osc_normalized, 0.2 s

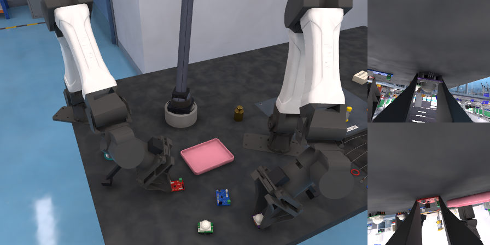R 279 32 13, -25 71 -66, -94 -33 0, 29. L 324 258 13, 38 -63 -68, 86 51 1, 31. Camera 742 186 590, -76 -18 -62, -23 97 0

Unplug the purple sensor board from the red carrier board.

[0.000, 0.000, 0.000, 0.000, 0.000, 0.000, 0.49, 0.009, -0.005, 0.000, -0.009, -0.008, -0.002, 0.44]
